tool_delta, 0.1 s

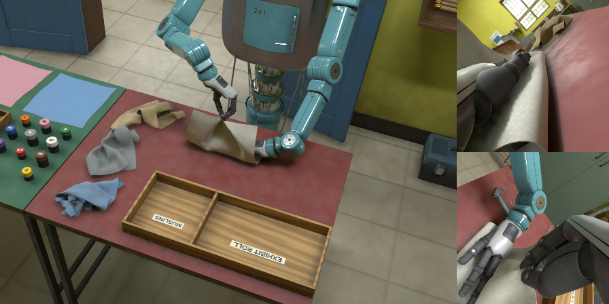R 46 1089 1269, -6 99 -15, 94 0 -35, 0, tips 14 45 122, 22 56 125, 5 51 122. L 105 1292 1264, -45 89 8, 88 46 -14, 30, tips 56 -104 74, 27 -144 97, 4 -153 103. Base. Camera 2025, 4 70 71, 100 -6 0

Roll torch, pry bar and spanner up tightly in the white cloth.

R518500503500491500500t503513494i498488494m500499500 L500500501499500500499t500499500m500503502 B500500500
